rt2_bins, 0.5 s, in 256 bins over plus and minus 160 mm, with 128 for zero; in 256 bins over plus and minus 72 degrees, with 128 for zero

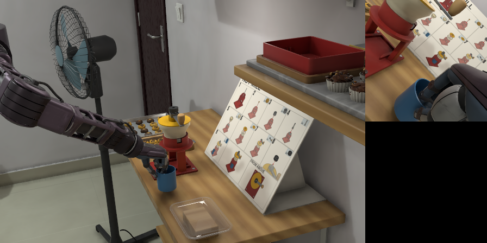R 467 -316 75, 18 3 -98, 97 17 18, 0, tips 12 30 104, 20 42 105, 5 42 105, -8 35 48, -18 34 43. Base. Camera 200 -1433 666, 28 89 -36, 95 -32 -6

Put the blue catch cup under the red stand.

0 118 219 129 128 128 157 255 128 128 128 128 128 128 128 128 128 127 129 127 128 128 128 128 128 128
